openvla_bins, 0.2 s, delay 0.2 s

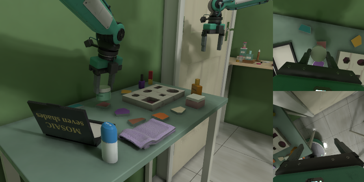R 387 -219 1035, -1 95 31, 85 -16 50, 110. L -122 -11 741, -18 87 45, 68 -22 70, 53. Camera 304, 1 -95 -31

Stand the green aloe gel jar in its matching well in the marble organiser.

128 128 128 128 128 128 255 162 122 145 128 128 128 109
